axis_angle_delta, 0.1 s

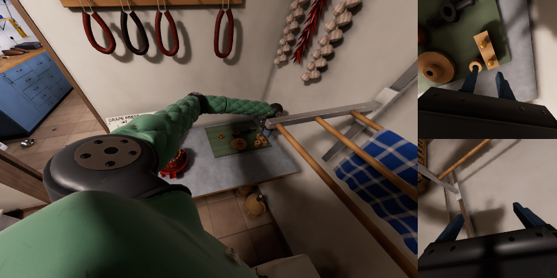R 336 -599 1636, 59 -32 -74, 67 71 23, 110. L 909 291 913, -1 0 -100, 42 -91 0, 40. Base. Head 46 46. Camera 115 56 1619, 48 50 -72, 72 -70 0

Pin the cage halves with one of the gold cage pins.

right position: 0.0 0.0 0.0
left position: 1.5 -0.6 -1.5; rotation: 0.25 -0.94 -0.24 0.5
base: 0.0 0.0 0.0
